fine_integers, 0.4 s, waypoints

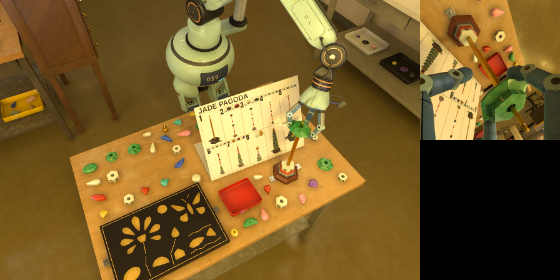R 610 37 249, 23 -39 -89, 44 -77 46, 51, tips 0 -34 143, 30 16 143, -28 16 142. Base. Camera 1043 -511 1029, -55 26 -79, 45 89 -2
60991,3658,24912,25913,6857,1722,5082,0,-3389,14276,2955,1618,14274,-2850,1592,14229,0,0,0

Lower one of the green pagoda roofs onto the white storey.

61055,3686,25312,26110,5947,1506,5485,0,-3948,14178,3522,2012,14150,-3480,2006,14184,-48,24,-1
